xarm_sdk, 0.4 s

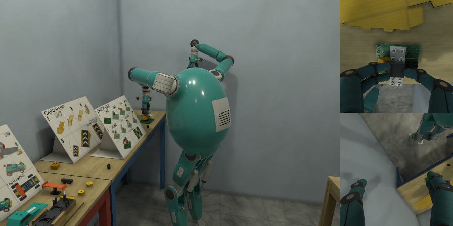R 294 -414 380, 0 1 -100, 0 100 1, 126, tips 0 -75 146, 12 74 147, -12 74 147. L 504 -74 67, 0 1 -100, 43 -90 -1, 25, tips 0 23 130, 12 -19 131, -12 -19 131. Base. Camera -854 1237 568, 62 -74 -26, -76 -65 2
right.set_servo_cartesian([294.0, -414.0, 380.1, 179.4, -0.1, -180.0])
right.set_gripper_position(850)
right.move_thumb(0.0, -74.9, 145.6)
right.move_index(11.5, 73.6, 146.7)
right.move_middle(-11.5, 73.6, 146.7)
left.set_servo_cartesian([503.5, -74.2, 67.3, -179.6, -0.4, 25.8])
left.set_gripper_position(168)
left.move_thumb(0.0, 23.1, 130.1)
left.move_index(11.5, -19.0, 130.7)
left.move_middle(-11.5, -18.9, 130.9)
base.move(0.0, 0.0, 0.0)

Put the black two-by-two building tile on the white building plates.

right.set_servo_cartesian([294.2, -414.2, 379.9, 179.4, -0.1, -180.0])
left.set_servo_cartesian([502.1, -75.1, 62.6, -179.6, -0.4, 25.7])
left.set_gripper_position(67)
left.move_thumb(0.0, 17.1, 127.5)
left.move_index(11.5, -14.0, 128.1)
left.move_middle(-11.5, -14.3, 129.1)
base.move(-0.1, 0.0, 0.0)
